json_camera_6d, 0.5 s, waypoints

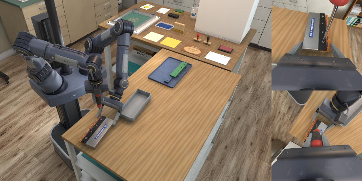R -191 49 1177, -1 74 67, 99 -11 13, 29. L -167 163 1283, -37 91 -17, -89 -30 33, 96. Camera 996, 1 -75 -66
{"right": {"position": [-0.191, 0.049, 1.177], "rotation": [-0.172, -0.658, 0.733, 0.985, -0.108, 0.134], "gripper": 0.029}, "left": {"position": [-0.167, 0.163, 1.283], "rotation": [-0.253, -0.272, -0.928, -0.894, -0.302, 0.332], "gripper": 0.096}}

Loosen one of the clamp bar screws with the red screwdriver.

{"right": {"position": [-0.191, 0.051, 1.177], "rotation": [-0.979, -0.148, 0.141, 0.204, -0.650, 0.732], "gripper": 0.000}, "left": {"position": [-0.167, 0.163, 1.283], "rotation": [-0.254, -0.272, -0.928, -0.893, -0.303, 0.333], "gripper": 0.087}}
